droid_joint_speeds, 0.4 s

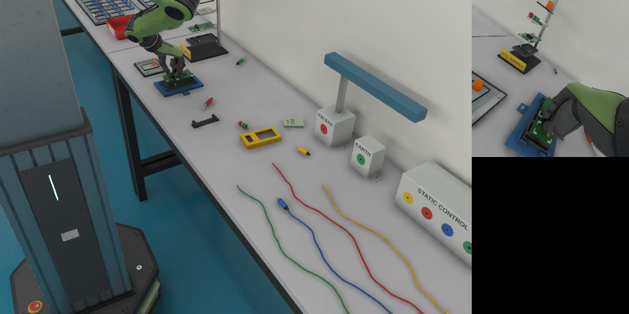R joints -46 50 114 -76 121, 188 -467 855, 2 0 -100, 7 -100 1, 2, tips 15 38 124, 24 55 126, 5 55 125, -10 43 56. Torso joints 836. Base. Camera -1165 -39 1635, 69 -34 -64, -45 -89 0

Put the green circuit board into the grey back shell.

[0.00, 0.00, 0.00, 0.00, 0.00, 1.00, 0.000, 0.000, 0.000, 0.000, 0.000, 0.000, 0.000, 0.000, 0.000, 0.000, 0.000, 0.000, -0.012, 0.000, 0.000, 0.000]
